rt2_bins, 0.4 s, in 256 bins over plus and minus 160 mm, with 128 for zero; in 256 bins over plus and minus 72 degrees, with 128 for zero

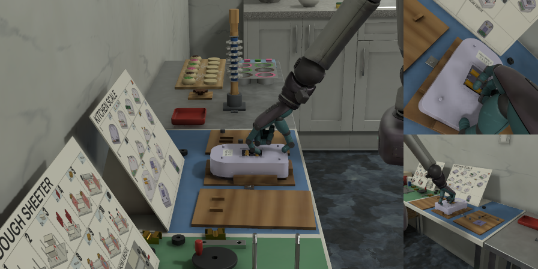R 419 142 57, -9 -2 -100, 96 26 -9, 35, tips 15 12 112, 15 80 113, 6 44 74, -10 40 66, -21 39 59. Base. Camera 60 1636 641, 33 -89 -33, -94 -34 -2

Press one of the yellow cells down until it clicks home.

0 148 134 135 128 128 128 151 128 128 128 128 126 128 128 128 128 128 128 128 128 128 128 128 128 128
